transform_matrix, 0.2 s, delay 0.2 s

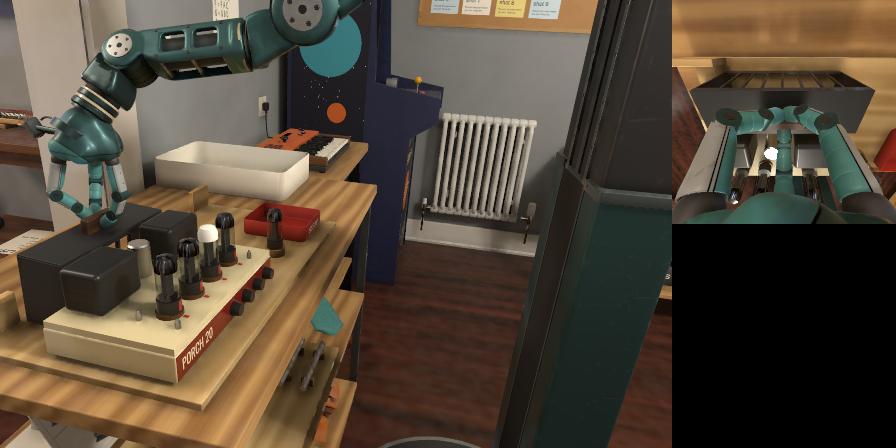R 646 133 944, 7 0 -100, -55 -83 -4, 7, tips 0 -9 146, 5 3 151, -18 11 153. Base. Camera 162 743 1223, 16 -92 -37, -98 -19 5
matrix: 0.830 -0.553 0.074 0.646 -0.554 -0.832 -0.004 0.133 0.064 -0.038 -0.997 0.944; gripper: 0.007; thumb: 0.000 -0.009 0.146; index: 0.005 0.003 0.151; middle: -0.018 0.011 0.153
base: 0.000 0.000 0.000

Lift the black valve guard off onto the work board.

matrix: 0.830 -0.553 0.073 0.645 -0.554 -0.832 -0.005 0.133 0.064 -0.037 -0.997 0.948; gripper: 0.010; thumb: 0.000 -0.010 0.146; index: 0.007 0.004 0.151; middle: -0.020 0.012 0.153
